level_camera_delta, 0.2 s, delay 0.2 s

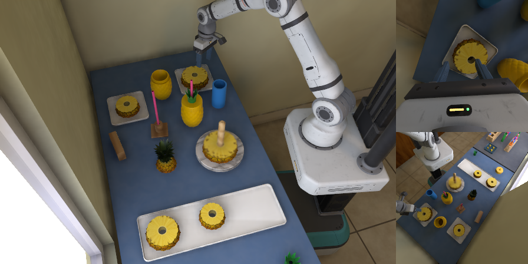R 25 1058 1166, -6 99 -10, -60 -11 -79, 63. Camera 1162, 0 81 59, 100 0 0

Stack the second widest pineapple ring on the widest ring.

R485526513511501494500
